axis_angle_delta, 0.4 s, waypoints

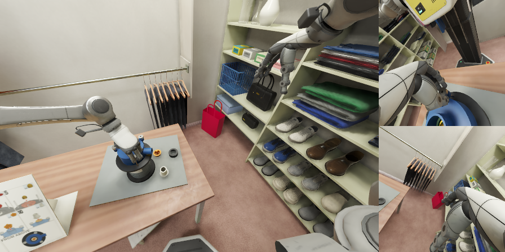R 499 -323 527, 0 0 -100, 100 0 0, 104, tips 9 -10 133, 25 112 135, 7 113 135, -11 113 131. L 477 191 231, 8 3 -100, 64 77 7, 21, tips 15 -32 134, 26 -68 135, 7 -70 136, -11 -44 71. Base. Camera 137 -12 699, 73 -10 -68, -13 -99 0

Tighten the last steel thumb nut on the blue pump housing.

right position: 0.0 0.0 0.0; rotation: 0.50 -0.84 0.23 0.1
left position: 0.2 0.0 0.0; rotation: 0.08 0.04 -1.00 50.9; gripper: 0.0; thumb: 0.2 -2.3 -0.8; index: -0.2 1.1 -0.4; middle: 0.0 1.2 -0.5; ring: 0.0 0.0 -0.3
base: 0.0 0.0 0.0
